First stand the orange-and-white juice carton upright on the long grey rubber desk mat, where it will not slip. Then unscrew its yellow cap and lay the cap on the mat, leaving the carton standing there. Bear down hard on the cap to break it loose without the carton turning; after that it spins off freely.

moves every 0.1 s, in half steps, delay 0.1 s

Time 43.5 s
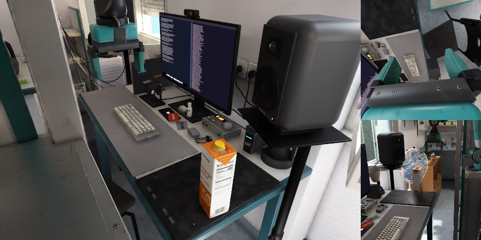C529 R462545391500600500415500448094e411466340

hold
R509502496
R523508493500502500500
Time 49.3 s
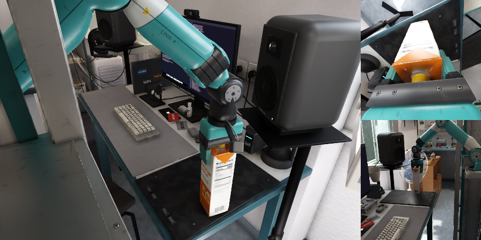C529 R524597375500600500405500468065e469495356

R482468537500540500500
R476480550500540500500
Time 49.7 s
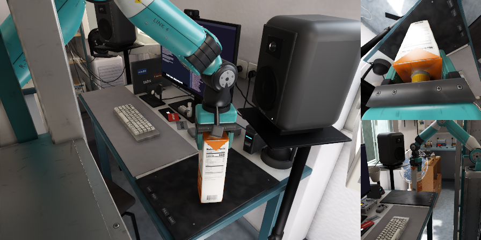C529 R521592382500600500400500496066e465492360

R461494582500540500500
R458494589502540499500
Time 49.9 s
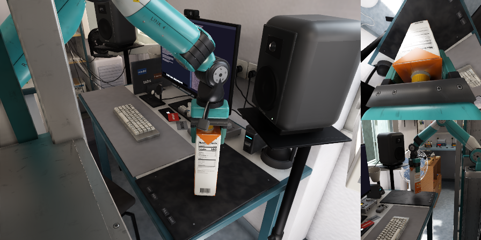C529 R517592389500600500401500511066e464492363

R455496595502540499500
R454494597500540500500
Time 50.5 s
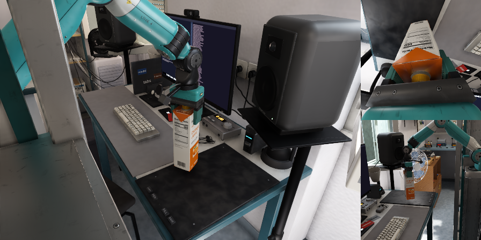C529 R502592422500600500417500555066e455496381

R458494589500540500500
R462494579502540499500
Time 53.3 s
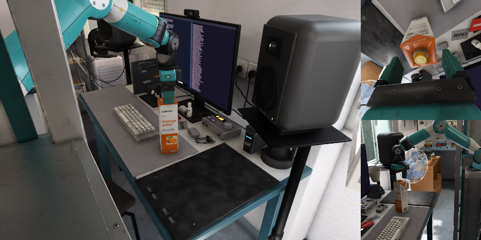C529 R488587451501600500498500600083e448502394

R498500501501608502500
R500500500500610500497
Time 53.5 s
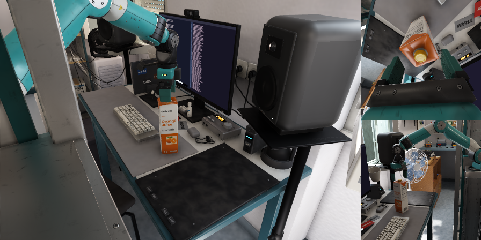C529 R488587451500600500524500597080e448502394

R500500500500610500500
R500500500500612500497
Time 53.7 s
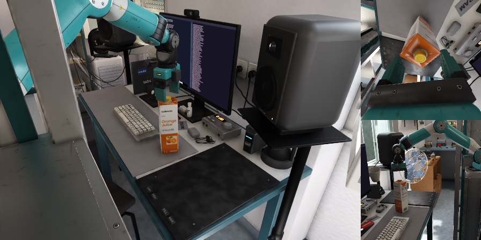C529 R488587451500600500559500580077e448502394

R500500500500610500500
R500500500500610500497
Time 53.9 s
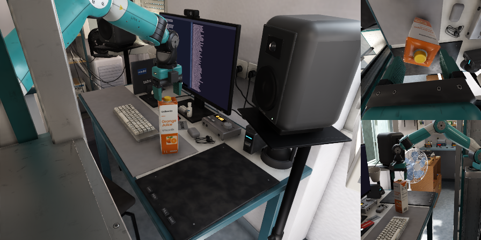C529 R488587451500600500586500551074e448502394

R500500500500610500500
R500500500500604500497
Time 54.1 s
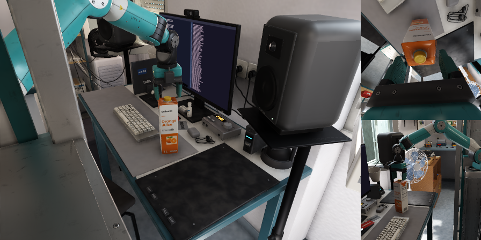C529 R488587451500600500600500504071e448502394

R500500500500566500500
R499500498500526500497
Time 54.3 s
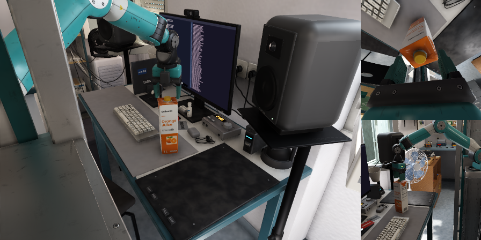C529 R488587451500600500597500476068e448502394

hold
R500500500500500500497
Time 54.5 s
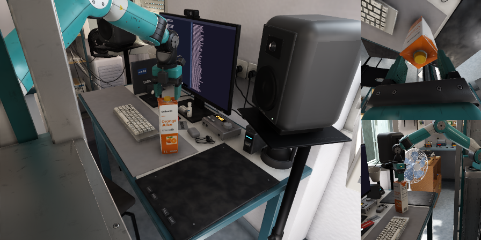C529 R488587451500600500594500465065e448502394

R500502500500500500486
R498510501
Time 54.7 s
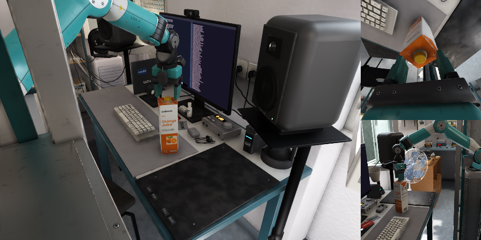C529 R488587451500600500594500465052e448502394

R496518500500500500488
R496516500
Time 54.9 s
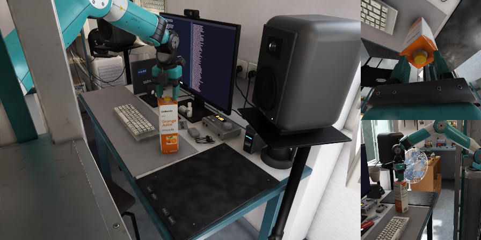C529 R488588451500600500594500465051e448502394

hold
hold
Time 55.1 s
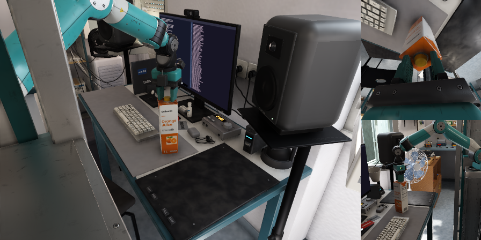C529 R488590451500600500594500465039e448503394

R500498500500498500461
hold
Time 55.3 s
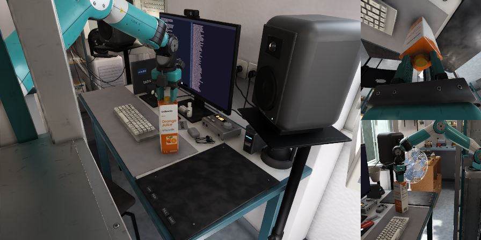C529 R488590451500600500594500465029e448503394

R498498501500500500500
hold
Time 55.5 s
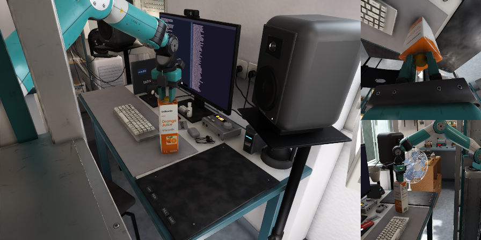C529 R488590451500600500594500466026e448503394

R500500500
R500506500
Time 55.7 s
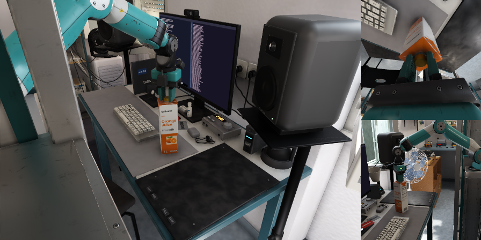C529 R488590451500600500594500465026e448503394

R499512498
R497520499498500501500
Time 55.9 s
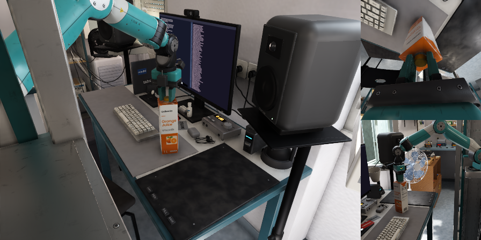C529 R488590451500600500594500465026e448503394

R497526497
hold
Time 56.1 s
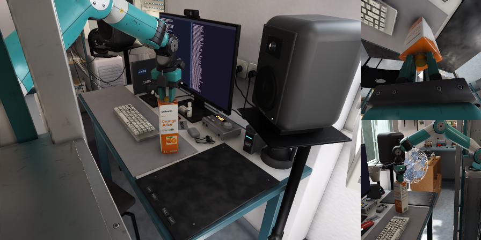C529 R488590451500600500594500465026e449503395

hold
R497532497
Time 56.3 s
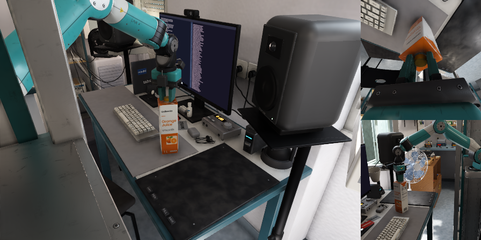C529 R488590451500600500594500465026e449503395

R497538497497500503500
R497540497497494503500
